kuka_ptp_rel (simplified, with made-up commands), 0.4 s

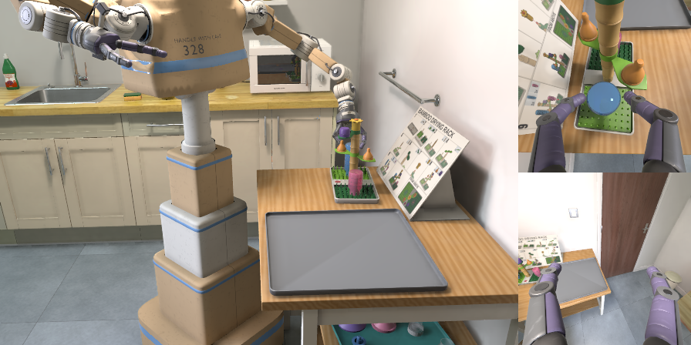R joints 35 133 -63 134 23 14 -172, 367 -417 558, 87 40 -29, 42 -91 1, 126, tips 0 -74 146, 0 74 147. L joints 11 62 -34 78 -37 10 128, 400 416 132, 49 -45 -75, -68 -73 0, 57, tips 0 37 146, 0 -37 146. Torso joints 689. Base. Camera 1305 -1003 713, -65 66 -38, 72 70 -2

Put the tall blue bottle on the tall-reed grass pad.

R: PTP_REL {A1 0.03, A2 0.07, A3 -0.02, A4 0.03, A5 0.01, A6 0.03, A7 0.02}
L: PTP_REL {A1 -3.80, A2 3.97, A3 0.97, A4 2.02, A5 2.21, A6 2.92, A7 1.37}
L: GRIP(57.1)
